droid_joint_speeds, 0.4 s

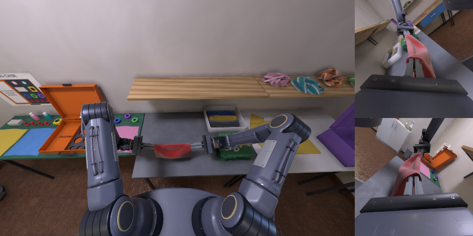R joints 31 59 10 102 49 61 162, 421 -91 170, -2 97 -22, 73 16 67, 4. L joints 8 61 -32 100 70 90 147, 414 152 170, 3 -97 -22, -74 13 -66, 3. Torso joints 591. Base. Head 0 48. Camera 53 0 843, 67 0 -74, 0 -100 0

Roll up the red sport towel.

[-0.10, 0.22, -0.29, 0.29, 0.20, -0.71, 0.07, 1.00, -0.07, 0.32, -0.13, 0.30, 0.26, -0.61, 0.07, 0.98, 0.003, 0.000, 0.000, 0.000, 0.00, 0.00]
